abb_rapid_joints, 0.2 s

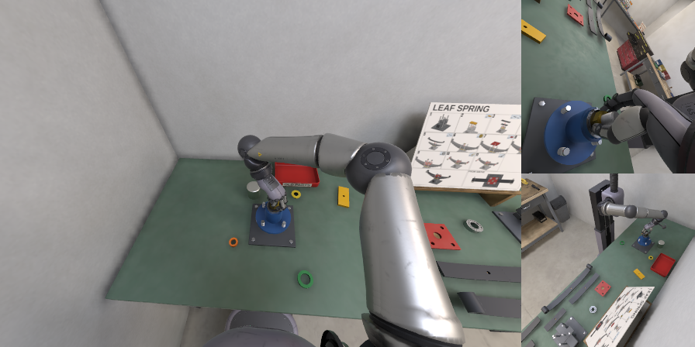R joints 111 7 59 80 126 104 14, 437 -20 159, 0 0 -100, -68 -73 0, 21, tips 15 23 104, 21 56 104, 6 59 105, -9 36 47. Torso joints 835. Base. Head 4 49. Camera 132 3 645, 66 5 -75, 7 -100 0
MoveAbsJ [110.5,7.5,59.5,80.2,125.6,104.0,14.0], vmax, fine, tool0;
g_MoveTo 21.5;
Set_thumb [14.6,23.1,104.1];
Set_index [20.7,55.5,104.4];
Set_middle [5.7,58.9,105.0];
Set_ring [-8.9,35.9,47.2];
Set_torso [835.4];
Set_base [0.0,0.0,0.0];
Set_head [4.3,48.6];

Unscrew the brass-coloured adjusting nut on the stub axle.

MoveAbsJ [116.6,6.6,57.9,94.5,110.7,98.9,-9.7], vmax, fine, tool0;
g_MoveTo 6.3;
Set_thumb [9.6,46.1,95.1];
Set_index [18.8,45.9,101.5];
Set_middle [4.9,45.5,100.3];
Set_ring [-8.8,36.0,47.1];
Set_base [-0.2,0.2,0.0];
